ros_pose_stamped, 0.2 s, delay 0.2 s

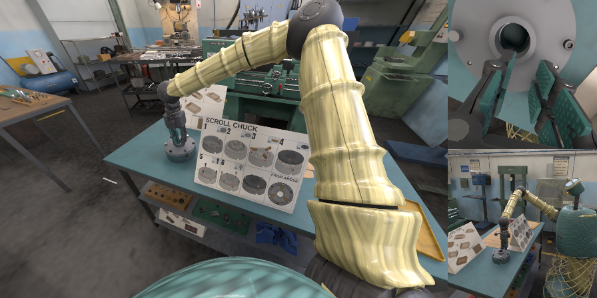R 757 -34 117, 1 1 -100, -46 -89 -1, 27. Base. Head -20 40. Camera 130 -31 555, 72 -27 -64, -35 -94 0
pose: {position: {x: 0.7571, y: -0.0336, z: 0.1173}, orientation: {x: -0.972, y: 0.236, z: -0.005, w: 0.006}}
gripper: {position: 0.0270}
base: {forward: 0.0000, left: 0.0000, turn_left: 0.000}
head: {pan: -0.356, tilt: 0.700}

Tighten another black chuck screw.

pose: {position: {x: 0.7442, y: 0.0166, z: 0.1095}, orientation: {x: -0.995, y: -0.104, z: -0.006, w: 0.006}}
base: {forward: 0.0000, left: 0.0001, turn_left: 0.000}
